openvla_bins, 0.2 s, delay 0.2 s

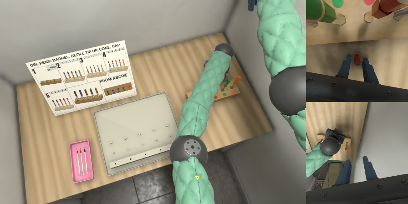R 385 -367 851, 19 58 79, 78 -58 24, 30. L 304 -132 1165, 0 37 93, -100 -1 1, 28. Base. Camera 1068, 0 -37 -93

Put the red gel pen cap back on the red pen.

128 128 128 128 128 128 69 128 128 128 127 128 128 65 128 128 128
